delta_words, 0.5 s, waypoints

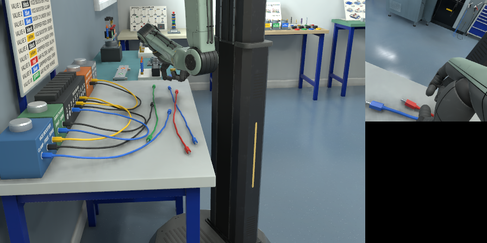R -42 444 1722, -8 96 27, 100 8 0, 10, tips 22 36 129, 23 78 130, 8 52 89, -13 48 80. Base. Camera 1357, 0 35 94, 100 1 0

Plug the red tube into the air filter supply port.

R right 7 down 62 away 26 ccw 9 tipright 1t500500500i500500500m500500500r500500499 B500500500
